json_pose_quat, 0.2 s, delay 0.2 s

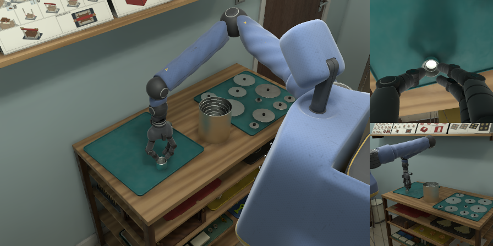R 691 -68 921, 0 0 -100, -42 -91 0, 23, tips 0 -24 177, 15 22 178, -15 22 178. Base. Camera -160 812 2081, 49 -61 -63, -78 -62 -1
{"arm": {"position": [0.691, -0.068, 0.921], "rotation": [0.001, -0.976, 0.218, 0.000], "gripper": 0.023, "thumb": [0.000, -0.024, 0.177], "index": [0.015, 0.022, 0.178], "middle": [-0.015, 0.022, 0.178]}, "base": [0.000, 0.000, 0.000]}

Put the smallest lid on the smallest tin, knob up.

{"arm": {"position": [0.691, -0.069, 0.926], "rotation": [0.001, -0.976, 0.218, 0.001], "thumb": [0.000, -0.023, 0.177], "index": [0.015, 0.023, 0.178], "middle": [-0.015, 0.023, 0.178]}}
